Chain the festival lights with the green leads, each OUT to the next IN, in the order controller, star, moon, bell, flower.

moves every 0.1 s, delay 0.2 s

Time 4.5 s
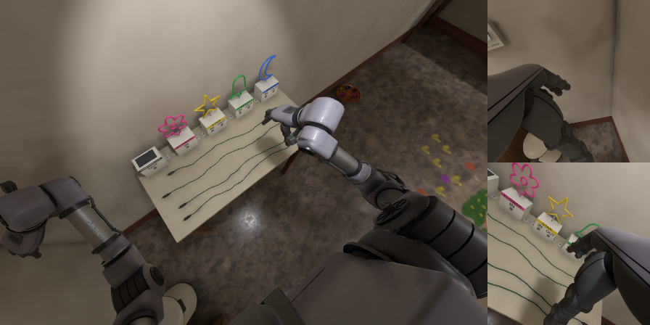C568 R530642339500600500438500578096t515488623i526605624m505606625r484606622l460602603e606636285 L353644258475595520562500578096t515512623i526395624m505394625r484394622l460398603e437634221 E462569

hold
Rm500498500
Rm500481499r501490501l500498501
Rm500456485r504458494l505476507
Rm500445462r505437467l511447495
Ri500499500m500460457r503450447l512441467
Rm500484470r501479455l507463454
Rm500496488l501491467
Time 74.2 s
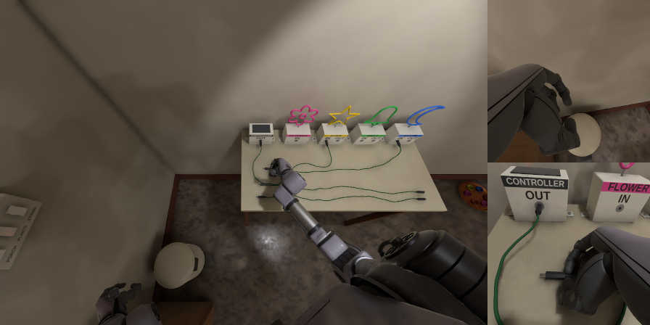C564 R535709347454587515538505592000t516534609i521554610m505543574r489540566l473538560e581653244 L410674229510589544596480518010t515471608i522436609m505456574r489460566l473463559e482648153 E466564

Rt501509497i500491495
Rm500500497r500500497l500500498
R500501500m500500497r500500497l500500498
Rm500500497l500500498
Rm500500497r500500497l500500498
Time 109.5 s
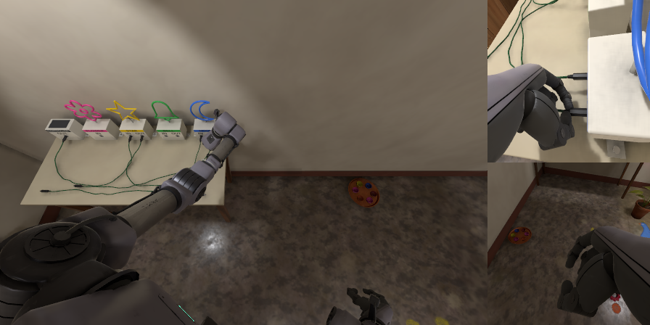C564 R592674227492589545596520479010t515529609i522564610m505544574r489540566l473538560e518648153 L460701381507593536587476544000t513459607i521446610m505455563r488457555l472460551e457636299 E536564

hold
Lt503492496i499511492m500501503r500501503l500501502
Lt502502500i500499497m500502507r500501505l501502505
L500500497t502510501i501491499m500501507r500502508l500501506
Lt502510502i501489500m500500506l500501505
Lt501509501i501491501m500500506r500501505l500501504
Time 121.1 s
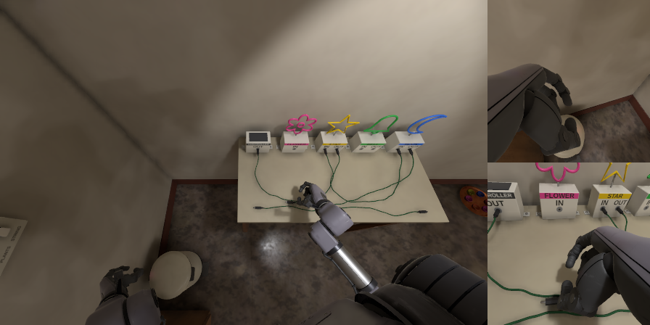C564 R561692308455588514544508590010t515529609i522564610m505544574r489540566l473538560e604637205 L410674240515589542598480506010t516471608i522437610m505457574r489460566l473462560e472648156 E473564

R503509496501499500500
hold
hold
R500500500
R499501500
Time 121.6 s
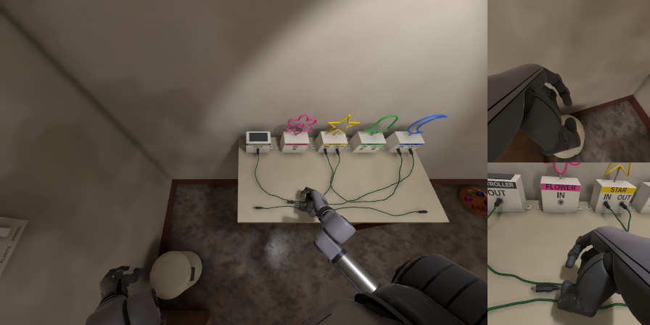C564 R563698305454587515539505592010t515529609i522564610m505544574r489540566l473538560e608634203 L410674241515589542598480506010t516471608i522437610m505457574r489460566l473462560e472649156 E473564

R495505500
R491510501
R489516501
R490520501500499500500
R493519500
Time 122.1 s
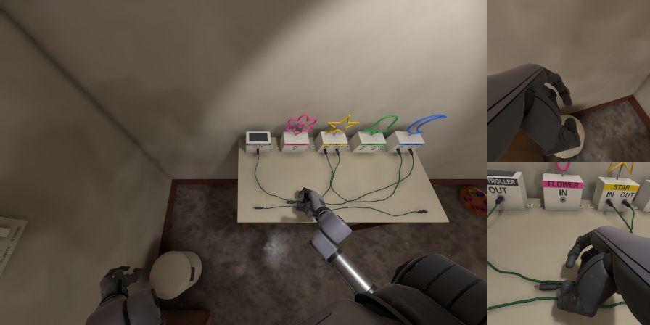C564 R561700305454587515539505592010t515529609i522564610m505544574r489540566l473538560e604636202 L410674241515589542598480506010t516471608i522437610m505457574r489460566l473462560e472649156 E473564

R496515500
R499511500
R500508500
hold
hold
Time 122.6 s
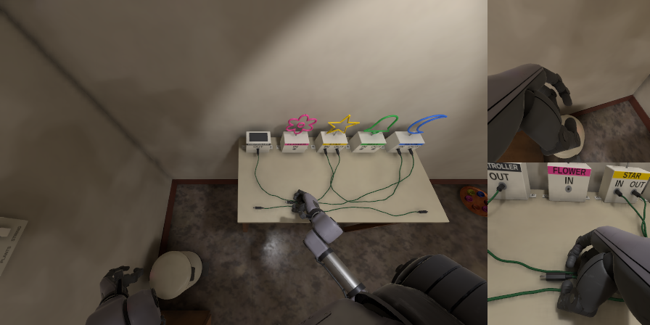C564 R558708305454587515538505592010t516529608i522564610m505544574r489540566l473538560e597639203 L410674241515589542598480506010t516471608i522437610m505457574r489460566l473462560e472649156 E473564

hold
hold
R500503500
R500504500
Rt498500501
R500504500
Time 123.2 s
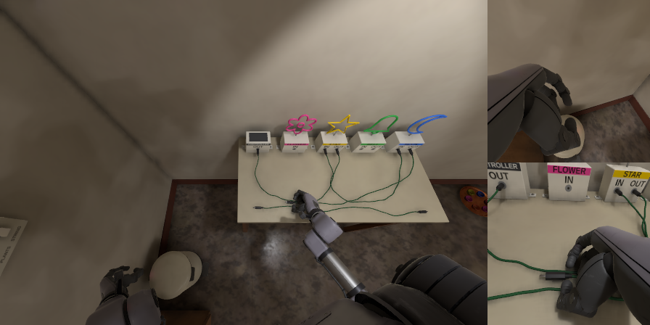C564 R558709305454587514538505592010t516529608i522564610m505544574r489540566l473538560e597640203 L410674241515589542598480506010t516471608i522437610m505457574r489460566l473462560e472649156 E473564

R500500500
Rt498501502
Rt498501502
Rt498501501
hold
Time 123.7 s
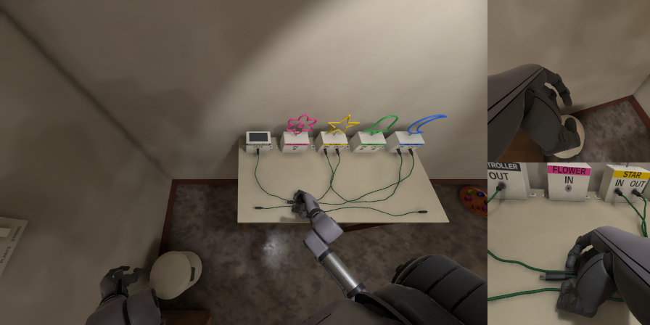C564 R558708305454587514538505592010t516529608i522564610m505544574r489540566l473538560e598639203 L410674241515589542598480506010t516471608i522437610m505457574r489460566l473462560e472649156 E473564

hold
Rt500503500i500497500
R501501500t500504500i500495500
Rt500500499i500495500
Ri500495500
Ri499495500
R500500500i499495500
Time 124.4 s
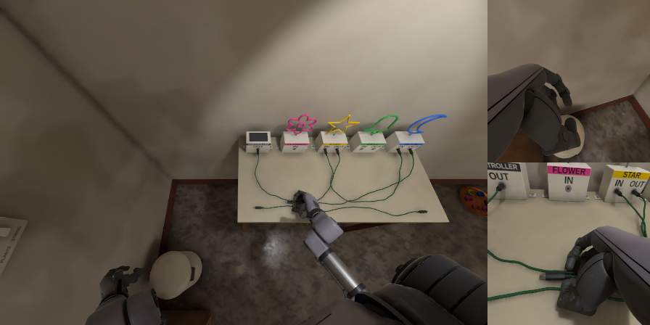C564 R558708305454587514539505592006t516530608i522559610m505544574r489540566l473538560e598639203 L410674241515589542598480506010t516471608i522437610m505457574r489460566l473462560e472649156 E473564

Ri499495500
Ri499495500
Ri500495499
Ri500495499
Rt500504500i500498499
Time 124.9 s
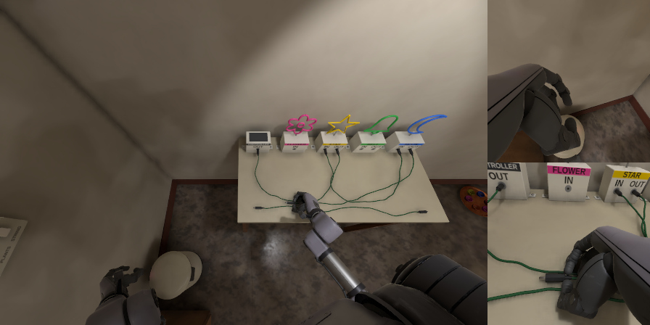C564 R558708305454587515539505592003t516530608i521551610m505544574r489540566l473538560e598639203 L410674241515589542598480506010t516471608i522437610m505457574r489460566l473462560e472649156 E473564

R500501500t501508499i500495497m500500498r500500498l500500498
Rt501511497i500492495m500500497r500500497
R500502500t501512496i499491494m500500497r500500497l500500497
Rm500500497r500500497
Rm500500497r500500497l500500498
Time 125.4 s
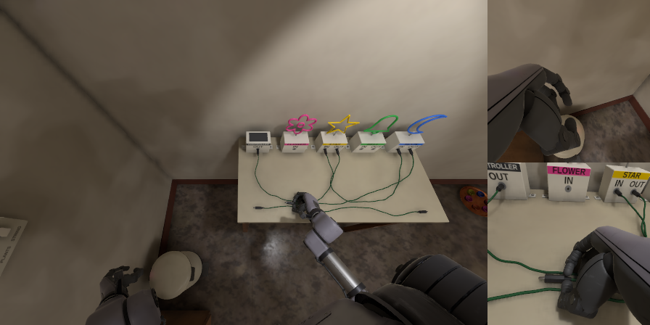C564 R558708305454587515538505592002t516530609i521550610m505544572r489540563l473538558e598639203 L410674241515589542598480506010t516471608i522437610m505457574r489460566l473462560e472649156 E473564

Rm500500497r500500497l500500498
Rm500500497r500501497l500500498
hold
R502497501m500500497r500501498l500501498
R505490502
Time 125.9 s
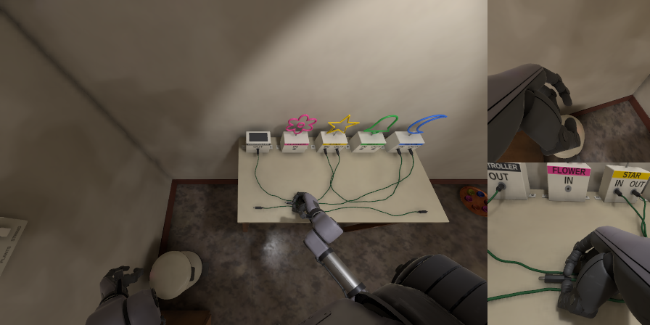C564 R558708305454587514538505592002t516530609i521550610m505544568r489540559l473538555e598639203 L410674241515589542598480506010t516471608i522437610m505457574r489460566l473462560e472649156 E473564

R513484505500505500500m500500497r500501498l500501498
R524482509499512501500
R535482513498520501500
R544483517497524501500m500501499r500501499l500501499
R548486519497526501500
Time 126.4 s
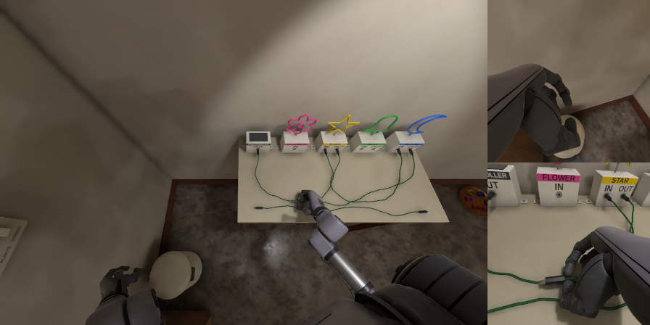C564 R566702308455587519549507587002t513531609i521550610m505544563r488542556l472539552e608635206 L410674240515589542598480506010t516471608i522437610m505457574r489460566l473462560e472648156 E473564

R551490521497527500500
R552492522497528500500
R553494523497528500500
R553496523497528500500
R553497524496528500500
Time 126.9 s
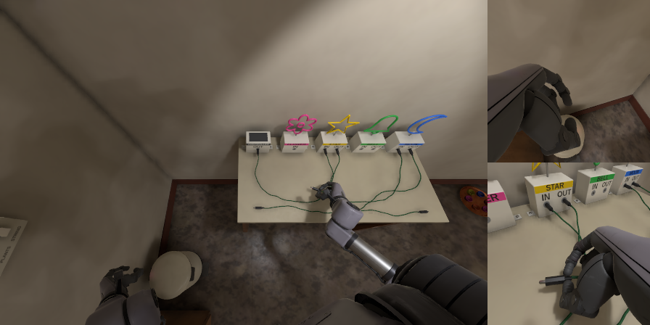C564 R588696318464588531580512559002t513531609i521550610m505545563r488543555l472540551e623628219 L410674241515589542598480506010t516471608i522437610m505457574r489460566l473462560e472648156 E473564

R553498525496528501500
R552499525497527501500
R552501526497527500500
R551502527496527500500
R549504528496527500500
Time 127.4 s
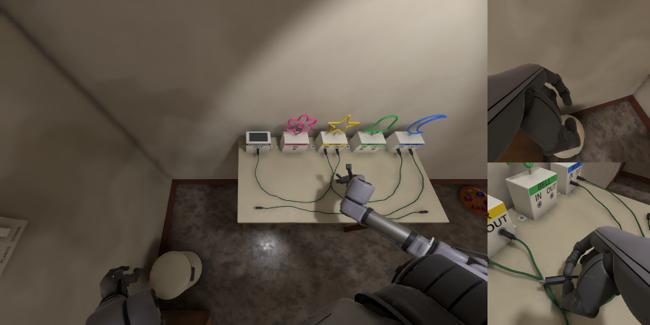C564 R616695331480589540598516514002t513531609i521550610m505545563r488543555l472540551e636617240 L410674241515589542598480506010t516471608i522437610m505457574r489460566l473462560e472648156 E473564

R550506530497527500500
R544508529497525500500
R535509527497520500500
R522511523498513500500
R512511517499506500500
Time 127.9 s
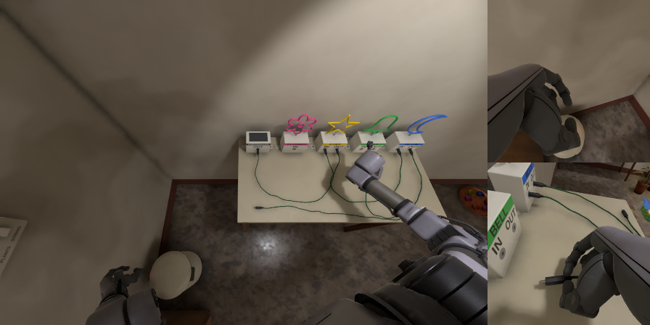C564 R643697346498592540593516467002t513531609i521550610m505545563r488543555l472540551e629622258 L410674241515589542598480506010t516471608i522437610m505457574r489460566l473462560e472648156 E473564

R505509511
hold
hold
hold
hold
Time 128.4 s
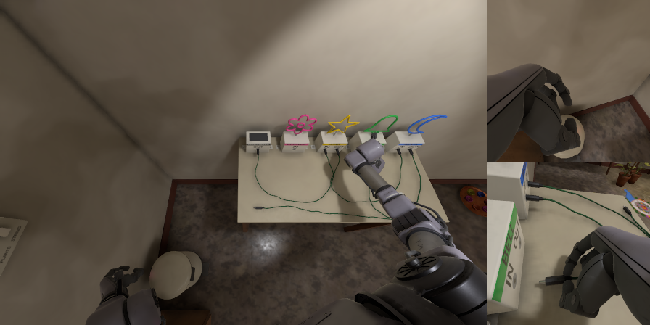C564 R650701354503592538588516455002t513531609i521550610m505545563r488543555l472540551e618629269 L410674241515589542598480506010t516471608i522437610m505457574r489460566l473462560e472649156 E473564

R500498507504500498500
R500496514508500496500
R500496515509500495500
R500498513507500496500
R500499510504500498500
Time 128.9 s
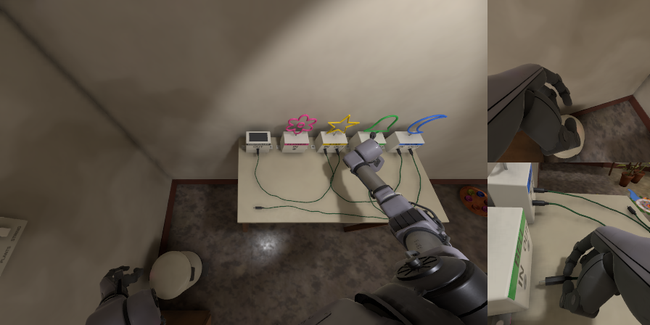C564 R650700358506589545589516457002t513531609i521550610m505545563r488543555l472540551e617630269 L410674241515589542598480506010t516471608i522437610m505457574r489460566l473462560e472649156 E473564

R500500507
R500500505
R500499504
hold
hold
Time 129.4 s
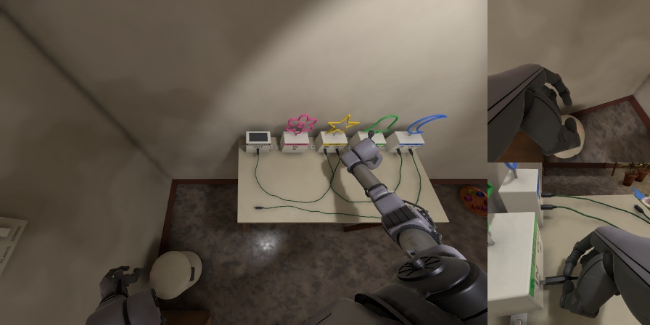C564 R650700362508587549589515457002t513531609i521551610m505545563r488543555l472540551e613632271 L410674240515589542598480506010t516471608i522437610m505457574r489460566l473462560e472648156 E473564

hold
R498498505501501500500t504516493i499487490r500500501
R497497508501502500500t505519490i499484487
R497497510i499483487
R497497510t506519490
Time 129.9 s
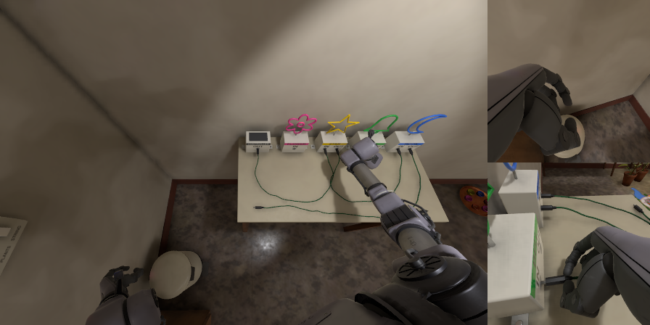C564 R650700362509587549589515456001t513531609i521551610m505545563r488543556l472540551e613632272 L410674240515589542598480506010t516471608i522437610m505457574r489460566l473462560e472648156 E473564

R497496511i499485490
R496495513
R496495515
R496495516
R498498510t506514493i499489493r500500499
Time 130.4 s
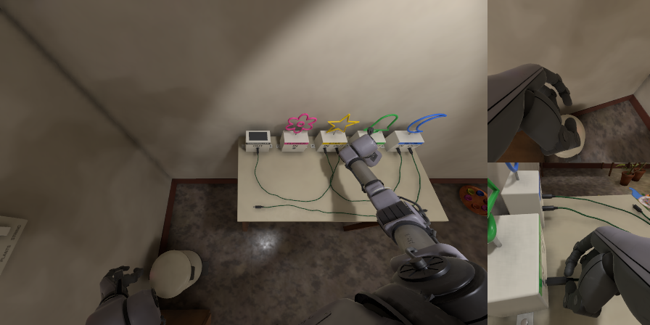C564 R649698366509586550588516456000t511539606i521544605m505545563r488543556l472540551e610632275 L410674240515589542598480506010t516471608i522437610m505457574r489460566l473462560e472648156 E473564

R499500504i499493495
hold
R500498502t506508497i500498498
Rt506506498i500499499m500500501r500500501
Rt506505498i500499500m500500502r500499502l500499501
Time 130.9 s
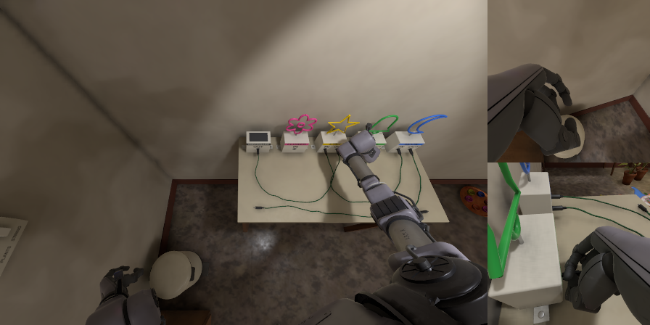C564 R648698369509586549588516456000t511542606i520542605m505545563r488543555l472540551e607632278 L410674241515589542598480506010t516471608i522437610m505457574r489460566l473462560e472649156 E473564

Rt505502500i500501501m500501500r500500501l500500499
Rt504499500i500503501m500501498r500501498l500501498
Rt504497501i501505502m500499500r500501500l500500501
Rm500498504r500498504l500499504
Rt503499500i500501501m500499505r500498504
Rt501499499i500502500m500500505r500499504l500499503
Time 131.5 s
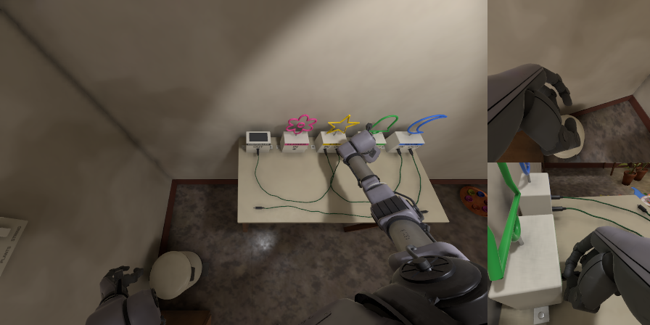C564 R648697369509586549588516456000t512540607i521548608m505545563r488543556l472540550e608632278 L410674241515589542598480506010t516471608i522437610m505457574r489460566l473462560e472649156 E473564

Rt501495500i501508501m500500505r500499504l500499503
Rt500491501i501513501m500500506r500499505l500499504
Ri501512501m500500505r500499505l500499504
Rt500494501m500500503
Rt501497500i500502500
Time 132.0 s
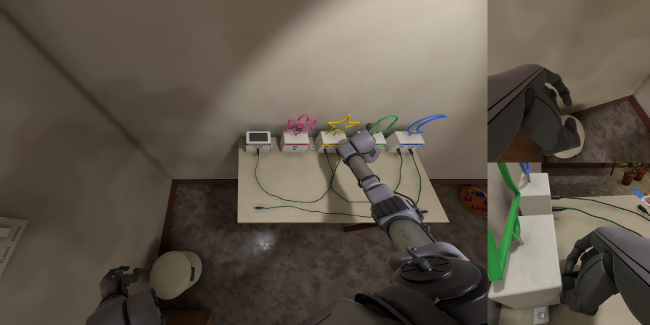C564 R648697369509586549588516456002t515534608i522557609m505544571r489540563l473538557e608632278 L410674241515589542598480506010t516471608i522437610m505457574r489460566l473462560e472649156 E473564

Rt502498500
hold
R501497499
R502495497
R510492491t501499501
R519489483
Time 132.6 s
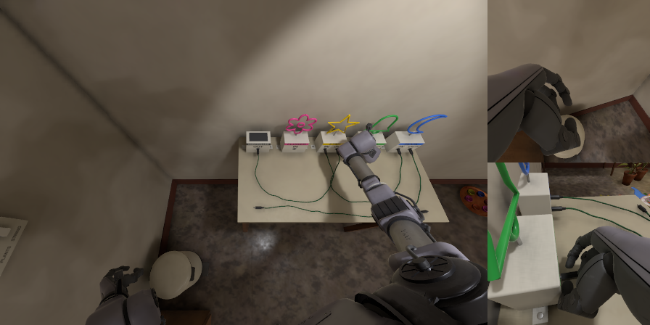C564 R648697369509586549588516456010t515529608i522563610m505544574r489540566l473538559e608632278 L410674240515589542598480506010t516471608i522437610m505457574r489460566l473462560e472649156 E473564

R533486475t500501500
R544487470
R552488468t499501500
R553490469
R552492471
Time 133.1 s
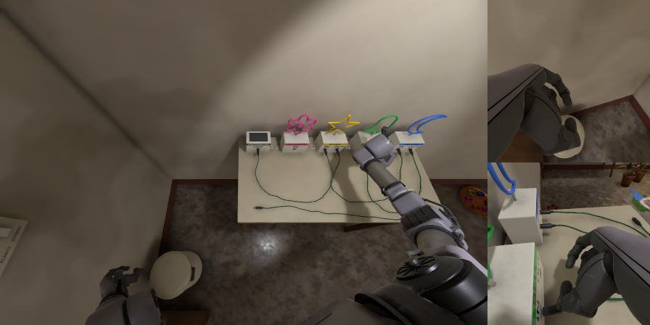C564 R661692359510586550588515456010t516529609i522563610m505544574r489540566l473538559e625623268 L410674241515589542598480506010t516471608i522437610m505457574r489460566l473462560e472648156 E473564

R554493470
R555493470
R554494471
R549495474
R543496477
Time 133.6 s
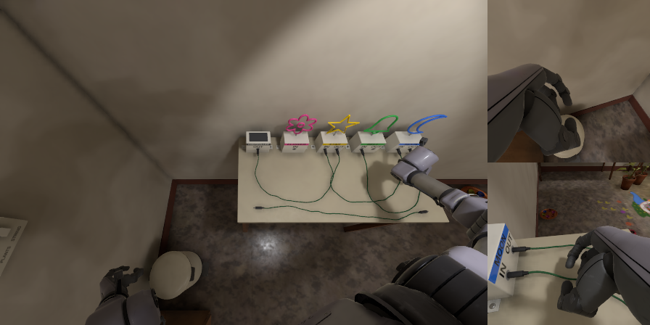C564 R689687343509586550588516456010t515529609i522563610m505544574r489540566l473538559e641601263 L410674241515589542598480506010t516471608i522437610m505457574r489460566l473462560e472648156 E473564

R534497481
R525498486
R514499492
R505500497
hold
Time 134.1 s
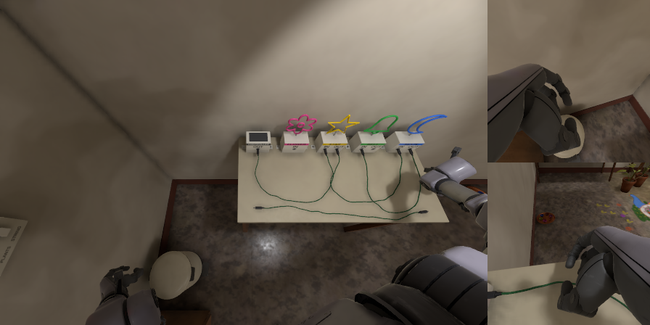C564 R711685332509586550588516456010t515529609i522563610m505544574r489540566l473538559e642598262 L410674240515589542598480506010t516471608i522437610m505457574r489460566l473462560e472649156 E473564

R500500500
Ri500499500
R490500506498501499500t501502499i500498499
R476500514495502498500t500500499i500499500
R460500523493502498500t500501500
R450501526493501498500
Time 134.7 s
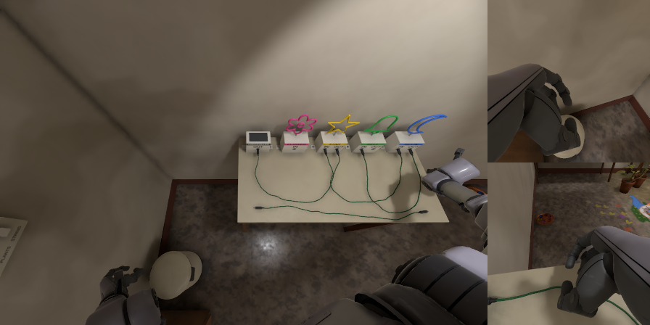C564 R710686332510587548588515455009t515529609i522562609m505544574r489540566l473538559e642598262 L410674240515589542598480506010t516471608i522437610m505457574r489460566l473462560e472649156 E473564

R442503526494500499500
R440505524496499500500
R442506524498498501500
R442507526500498503500
R444511527503498505500
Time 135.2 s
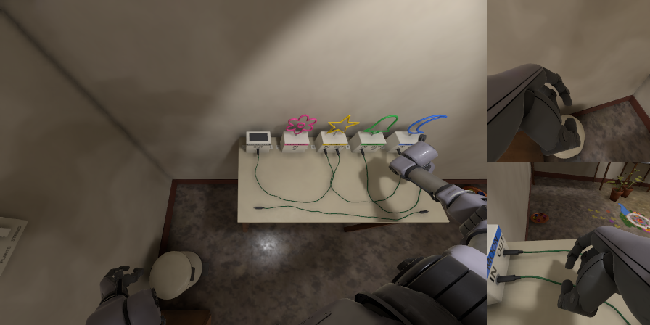C564 R685686344513591539588507453008t515530608i522562610m505544574r489540566l473538559e638605265 L410674241515589542598480506010t516471608i522437610m505457574r489460566l473462560e472649156 E473564

R446515528504497506500
R454519525504498505500
R463523523503498504500
R476523518501499501500
R488520512499500499500
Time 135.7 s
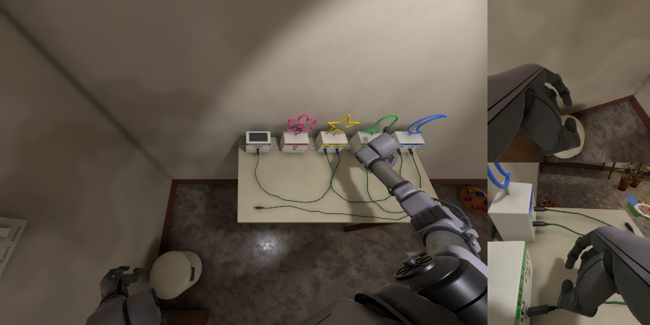C564 R656693358505590542589516457008t515530608i522562610m505544574r489540566l473538559e624623269 L410674241515589542598480507010t516471608i522437610m505457574r489460566l473462560e472649156 E473564

R496514506
hold
R501501500500500499500
hold
hold
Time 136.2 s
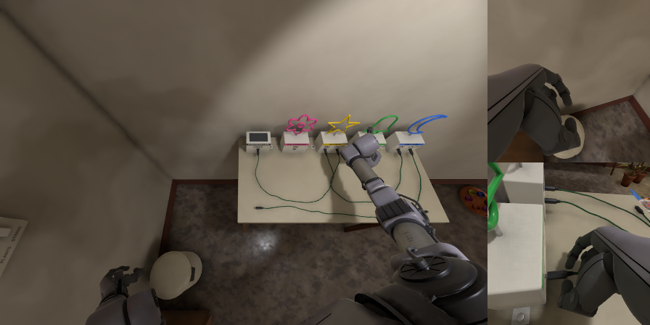C564 R649701363504591542589516457008t515530608i522562610m505544574r489540566l473538559e610632276 L410674241515589542598480506010t516471608i522437610m505457574r489460566l473462560e472649156 E473564

Ri500499500
R501500499500501500500t500504500i500496500
Rt500505500i500495500
Ri500495500
Rt500498500i499495500
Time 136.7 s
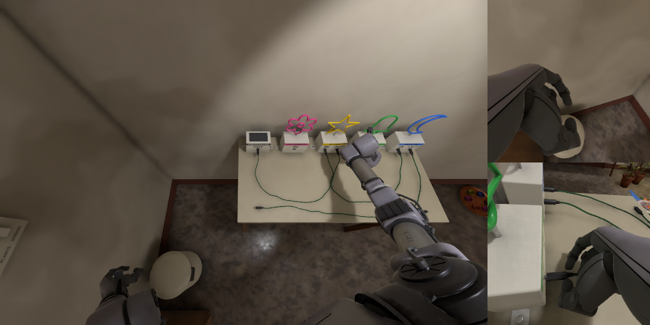C564 R649701363505591542589515456003t515533609i522559610m505544574r489540566l473538559e610632276 L410674241515589542598480506010t516471608i522437610m505457574r489460566l473462560e472649156 E473564

Ri499495500
Rt500500499i500499499
Rt501505498i500497498m500500499r500500499l500500499
Rt501509497i500495496m500500497r500500497l500500497
Rt501506498i500496498
Rt501506498i500495498m500500497r500500497l500500498
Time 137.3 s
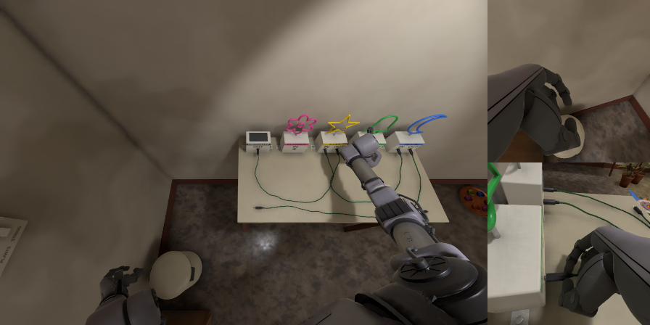C564 R649701363505591542589515456001t515533608i522554609m505544574r489540566l473538559e610632276 L410674241515589542598480506010t516471608i522437610m505457574r489460566l473462560e472649156 E473564

Rm500500497r500500497l500500498
Rt501505498i500496498m500500497r500500497l500500498
Rm500500497r500500497l500500498
R500500501t501506498i499495497m500500497r500501497l500501498
R499499503t502508497i500493496m500500497l500501498
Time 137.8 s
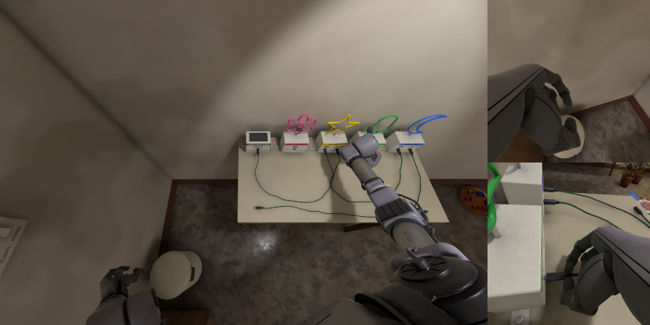C564 R649701363505591542589515456000t515535608i521554609m505544569r489540561l473538555e610632276 L410674241515589542598480506010t516471608i522437610m505457574r489460566l473462560e472649156 E473564

R498498506m500500497r500501498l500501498
R497498509t502508496i499492495m500500497r500501498l500501498
R497497511501500501500t503510495i499490494m500501498
R497496513t503511495i499489493r500501499l500501499
R497495514501500500500t504512494i499487492m500501499r500501499
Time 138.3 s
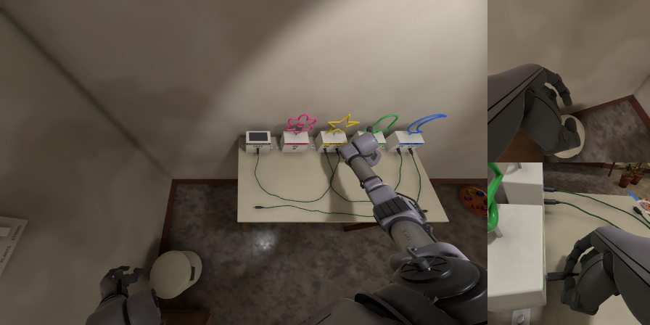C564 R649701364505591542589515456000t514536608i521554609m505544564r488541557l473539552e608632278 L410674240515589542598480506010t516471608i522437610m505457574r489460566l473462560e472648156 E473564

R496494516t504513493i499485491
R496493518t505515493i499484490
hold
R497494516
R500497506
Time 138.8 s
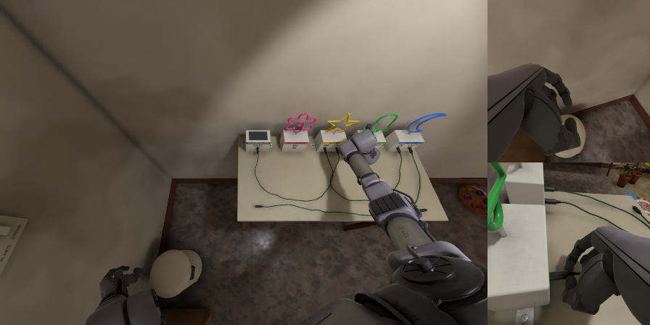C564 R649701366506591541588515455000t513538607i522555609m505545563r488543556l472540551e606631281 L410674240515590542598480506010t516471608i522437610m505457574r489460566l473462560e472648157 E473564

R502500497
R501500496
Rt505513492i499483489
hold
hold
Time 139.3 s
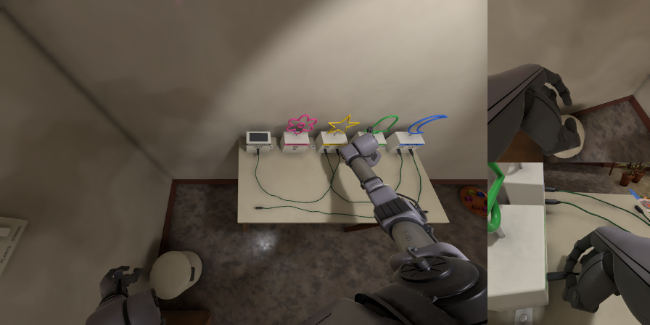C564 R649701364505590543588516456000t513540607i521554610m505545563r488543556l472540551e609632277 L410674241515589542598480506010t516471608i522437610m505457574r489460566l473462560e472649156 E473564

Rt504512493i499485490m500500501r500500501
Rt503503497i499495495m500499505r500499504l500499503
Rt503493501i501506499m500498510r500497507l500499504
Rt502490502i501510500m500500508r500499506l501497506
Rt502490502i501511501m500500506r500499506l500498506
Rt501494501i501506501m500500503
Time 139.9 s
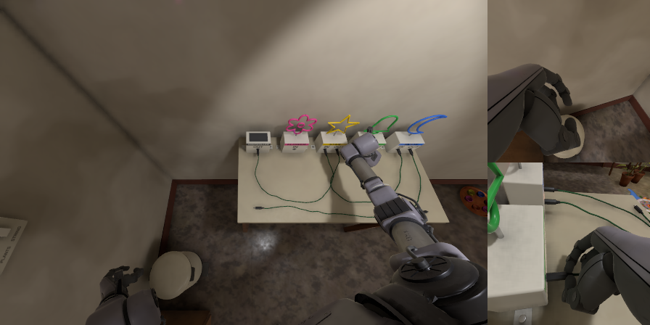C564 R649701364505590542588516456000t514537607i522554609m505544568r488541560l473539554e609632277 L410674241515589542598480506010t516471608i522437610m505457574r489460566l473462560e472649156 E473564

Rt500498500
Rt500501499r500500501
R500498499i500499500
R500495497
R496490493500498500500
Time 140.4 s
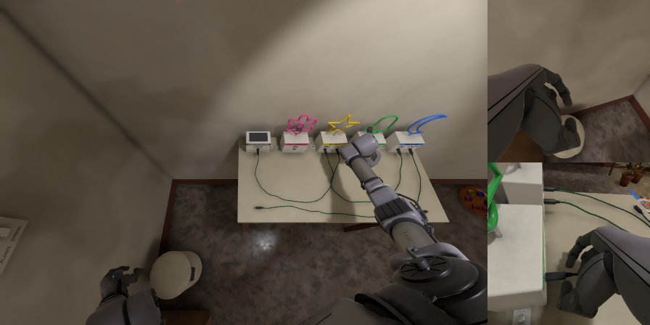C564 R649701364505590543588516456010t516529608i522564610m505544574r489540566l473537559e610632277 L410674241515589542598480506010t516471608i522437610m505457574r489460566l473462560e472649156 E473564

R490485488500493500500
R481481483500486501500
R473480480500478501500
R466481478500473501500
R461484477500471502500
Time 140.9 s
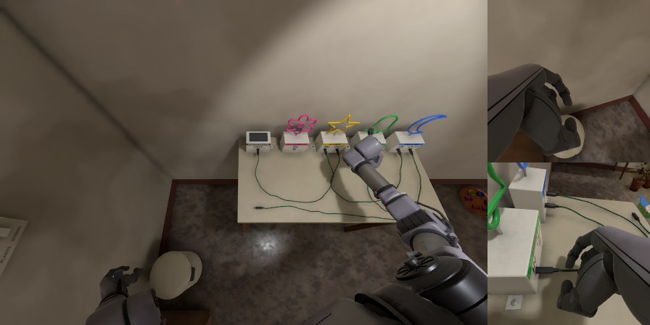C564 R643694358499590543594516469009t516529608i522563610m505544574r489540566l473537559e620628267 L410674241515589542598480506010t516471608i522437610m505457574r489460566l473462560e472649156 E473564

R455484477500470502500
R452485476499471502500
R449487476499472502500
R445488476500472502500
R443489475500474502500
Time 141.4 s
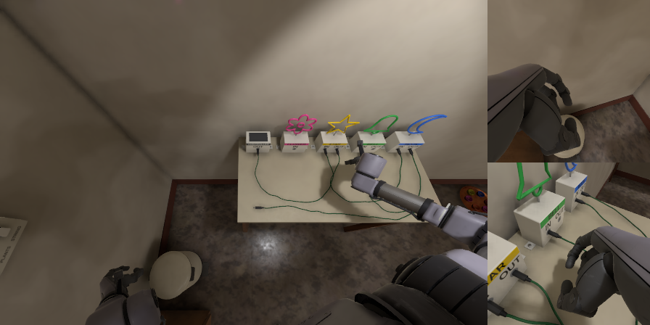C564 R621685345478590537597517518009t516529608i522563610m505544574r489540566l473537559e641605257 L410674240515589542598480506010t516471608i522437610m505457574r489460566l473462560e472649156 E473564

R444490475499477502500
R444491476499479502500
R443491476500481502500
R442491476500483501500
R442491477500484501500
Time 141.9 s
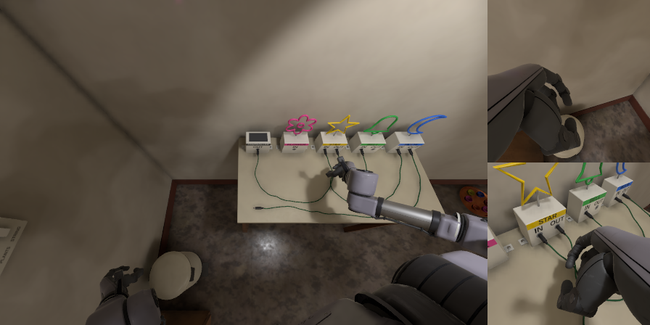C564 R589679330462590522579519558009t516529608i522563610m505544574r489540566l473537559e641606248 L410674241515589542598480506010t516471608i522437610m505457574r489460566l473462560e472649156 E473564

R442492478501486501500
R443493477501489500500
R449495478500491500500
R458496483499493501500
R476497490
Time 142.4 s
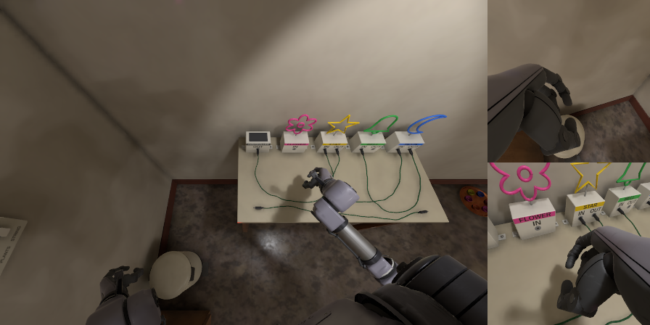C564 R562675319457589515565519574009t516529608i522563610m505544574r489540566l473537559e612639225 L410674240515589542598480507010t516471608i522437610m505457574r489460566l473462560e472649156 E473564

R490499496
R498500499500499500500
hold
R501500500
B500504503
